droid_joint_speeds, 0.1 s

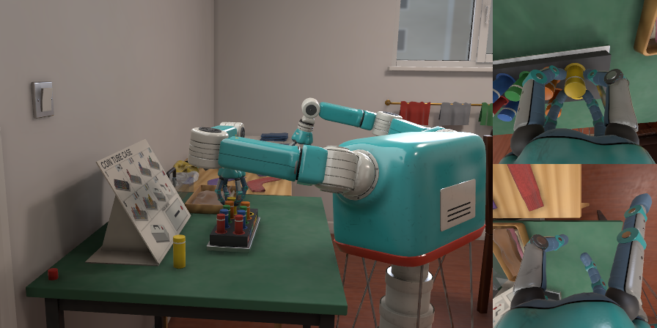R joints 93 47 -64 73 84 -90 -130, 619 -205 151, 25 4 -97, -97 9 -24, 31, tips 0 -22 123, 90 0 114, 0 22 123, -96 0 108. L joints 89 61 -72 99 -82 89 46, 491 235 88, 0 -1 -100, 98 -19 0, 38, tips 0 26 123, 26 0 123, 0 -26 123, -26 0 123. Torso joints 308. Base. Camera -619 1163 481, 73 -65 -19, -66 -75 1

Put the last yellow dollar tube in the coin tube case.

[0.01, -0.02, 0.00, -0.02, 0.00, 0.00, 0.00, 0.76, 0.000, 0.000, 0.000, 0.000, 0.000, 0.000, 0.000, 0.000, 0.000, 0.000, 0.000, 0.000, 0.14, 0.19, 0.13, 0.05, 0.20, 0.21, -0.02, 0.64, 0.000, 0.000, 0.000, 0.000, 0.000, 0.000, 0.000, 0.000, 0.000, 0.000, 0.000, 0.000, 0.000, 0.000, 0.000, 0.00]
